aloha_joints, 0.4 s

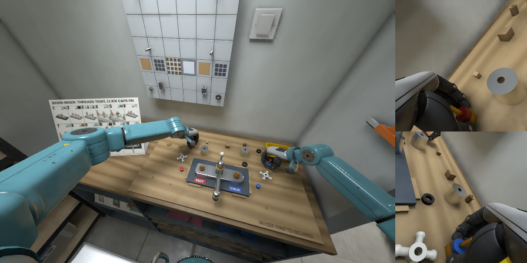R joints 52 38 -52 78 61 -52 -8, 583 -222 31, 0 0 -100, 82 58 0, 21, tips 15 28 124, 24 64 126, 6 63 125. L joints 72 32 -85 74 48 -45 41, 619 168 30, 0 0 -100, -97 26 0, 20, tips 15 -29 124, 25 -64 125, 6 -64 125. Torso joints 316. Base. Camera 146 20 578, 72 18 -67, 24 -97 0
[1.250, 0.553, -1.488, 1.287, 0.834, -0.784, 0.717, 0.21, 0.015, -0.029, 0.124, 0.025, -0.064, 0.125, 0.006, -0.064, 0.125, 0.902, 0.664, -0.909, 1.369, 1.057, -0.908, -0.136, 0.21, 0.015, 0.028, 0.124, 0.024, 0.064, 0.126, 0.006, 0.063, 0.125, 0.316, 0.000, 0.000, 0.000]

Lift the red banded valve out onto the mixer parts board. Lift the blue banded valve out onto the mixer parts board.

[1.269, 0.568, -1.479, 1.322, 0.846, -0.816, 0.717, 0.43, 0.015, -0.018, 0.124, 0.024, -0.076, 0.125, 0.006, -0.076, 0.125, 0.915, 0.677, -0.903, 1.400, 1.058, -0.936, -0.117, 0.44, 0.015, 0.018, 0.124, 0.024, 0.076, 0.126, 0.006, 0.075, 0.125, 0.316, 0.000, 0.000, 0.000]
